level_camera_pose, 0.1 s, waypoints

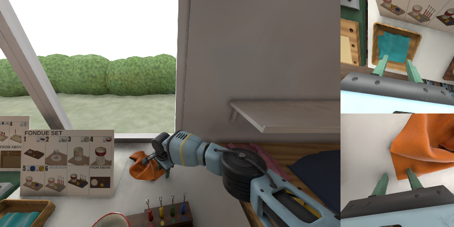R -36 562 383, 0 100 0, -66 0 75, 50. L -565 392 158, -5 100 0, 100 5 -1, 49. Base. Head 0 29. Camera 578, 0 48 88, 100 0 0
R491641346500600500434500575050 L359598290495600500600505499049 B500500500 E500500

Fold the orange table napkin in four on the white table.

R491642346500600500434500575050 L359598289494600500600506499049 E501500
